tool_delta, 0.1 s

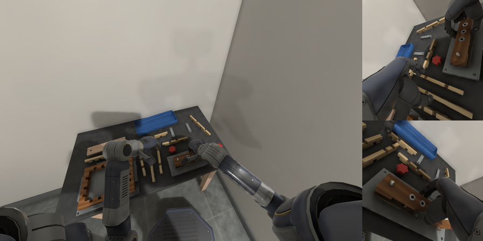R 67 611 302, 0 100 0, -33 0 94, 34, tips 15 22 124, 24 72 125, 7 72 125, -10 40 62, -21 39 56. L -140 564 288, 0 100 0, -44 0 -90, 58, tips 15 -10 124, 23 -83 126, 6 -83 126, -10 -41 66, -22 -39 60. Base. Camera 672, 0 74 67, 100 0 0

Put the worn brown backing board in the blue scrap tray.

R500499500500500500485t503527492i498483496m499484495r500500497l501500499 L500500500500500500499t500500500i500500500m500500500r500500499l500500500 B500500500
